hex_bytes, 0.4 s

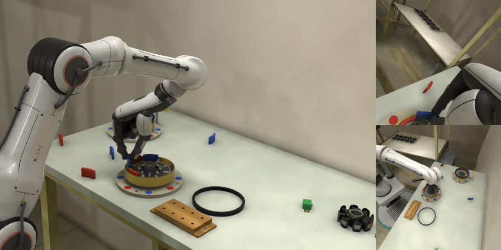R -141 613 1294, -8 100 -1, -96 -7 26, 0, tips 22 55 176, 23 77 178, 9 64 89, -14 61 79, -31 60 72. Base. Camera 1544, 1 37 93, 100 -4 0

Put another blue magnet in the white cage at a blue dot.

7FC80386C800800800FFF800800800800800800800800800800800800800800800800800800
